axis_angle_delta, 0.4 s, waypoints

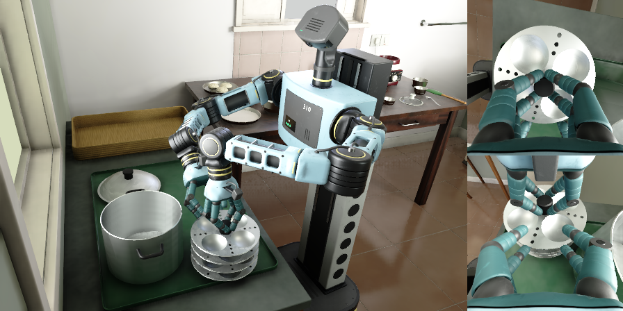R 501 143 133, -4 82 -57, 100 5 0, 50, tips 19 -33 131, 19 33 131, -19 34 132, -19 -34 131. L 498 226 137, -1 24 -97, 100 5 0, 0, tips 19 7 129, 19 -10 130, -19 -13 130, -19 11 130. Base. Camera 848 902 767, -41 -77 -49, -89 45 4

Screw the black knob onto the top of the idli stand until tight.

right position: 0.0 0.3 0.0; rotation: 0.54 0.15 0.83 0.2; gripper: 5.0; thumb: 0.0 0.0 0.0; index: 0.0 0.0 0.0; middle: 0.0 0.0 0.0; ring: 0.0 0.2 0.0
left position: 0.2 0.0 -0.4; rotation: 0.01 0.00 -1.00 56.7; gripper: 0.0; thumb: -0.1 -0.9 -0.5; index: 0.0 1.8 -0.9; middle: 0.0 1.9 -0.9; ring: 0.0 -2.0 -1.0
base: 0.0 0.0 0.0
